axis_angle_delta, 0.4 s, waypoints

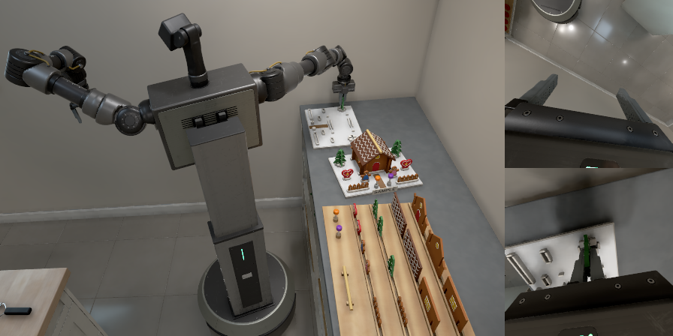R 420 -769 68, 0 0 -100, -28 -96 0, 7. L 440 455 332, 0 0 -100, 0 100 0, 110. Base. Camera -1093 111 1189, 72 -16 -67, -30 -95 -10

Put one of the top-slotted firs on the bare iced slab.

right position: 0.0 0.0 -0.1; gripper: 2.4
left position: 0.0 0.0 0.0
base: 0.0 0.0 0.0
